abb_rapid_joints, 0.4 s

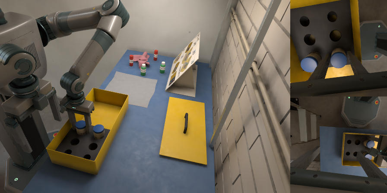R joints 112 57 -90 128 -69 97 -108, 445 -275 254, 0 0 -100, 0 100 0, 128. L joints 112 -1 -119 114 101 -55 21, 429 -78 57, 0 0 -100, -100 -8 0, 60. Torso joints 646. Base. Camera 861 -576 765, -21 75 -63, 94 32 6
T_ROB_R: MoveAbsJ [112.3,57.0,-89.7,128.0,-68.7,97.3,-107.5], vmax, fine, tool0;
T_ROB_R: g_MoveTo 128.0;
T_ROB_L: MoveAbsJ [111.8,-1.2,-119.2,114.0,100.5,-55.0,20.9], vmax, fine, tool0;
T_ROB_L: g_MoveTo 60.2;
Set_torso [645.8];
Set_base [0.0,0.0,0.0];

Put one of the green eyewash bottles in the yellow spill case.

T_ROB_R: MoveAbsJ [112.4,57.0,-89.7,128.0,-68.6,97.3,-107.5], vmax, fine, tool0;
T_ROB_L: MoveAbsJ [114.5,-0.4,-117.4,114.4,104.1,-56.1,19.1], vmax, fine, tool0;
Set_base [0.0,0.1,0.0];
